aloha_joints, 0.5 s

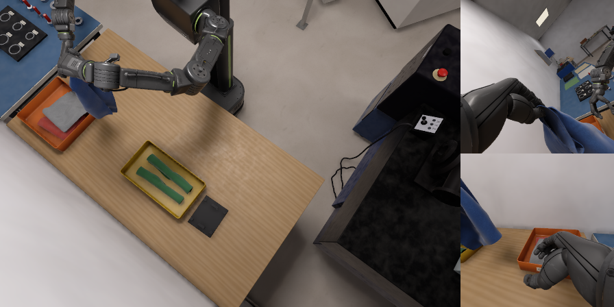R joints 109 64 -111 110 95 -27 60, 555 -163 1002, 0 70 -71, 100 0 0, 40, tips 12 13 104, 17 65 105, 3 66 105, -11 66 102, -23 68 92. L joints 110 32 -68 60 131 -66 -34, 595 80 1297, 19 -54 -82, -28 77 -57, 0, tips 13 -35 104, 18 -45 106, 3 -39 106, -11 -38 102, -24 -40 91. Torso joints 651. Base. Camera 634 808 2095, -21 -19 -96, -68 74 0
[1.923, 0.562, -1.195, 1.047, 2.283, -1.144, -0.593, 0.00, 0.013, -0.035, 0.104, 0.018, -0.045, 0.106, 0.003, -0.039, 0.106, -0.011, -0.038, 0.102, -0.024, -0.040, 0.091, 1.900, 1.117, -1.946, 1.912, 1.659, -0.479, 1.047, 0.50, 0.012, 0.013, 0.104, 0.017, 0.065, 0.105, 0.003, 0.066, 0.105, -0.011, 0.066, 0.102, -0.023, 0.068, 0.092, 0.651, 0.000, 0.000, 0.000]

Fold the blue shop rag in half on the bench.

[1.923, 0.559, -1.196, 1.043, 2.283, -1.144, -0.594, 0.00, 0.018, -0.071, 0.080, 0.015, -0.019, 0.093, 0.005, -0.027, 0.098, -0.011, -0.038, 0.102, -0.023, -0.041, 0.091, 1.898, 1.117, -1.945, 1.909, 1.662, -0.478, 1.042, 0.50, 0.012, 0.013, 0.104, 0.017, 0.065, 0.105, 0.003, 0.065, 0.105, -0.011, 0.066, 0.102, -0.023, 0.068, 0.092, 0.651, -0.126, 0.073, 0.073]
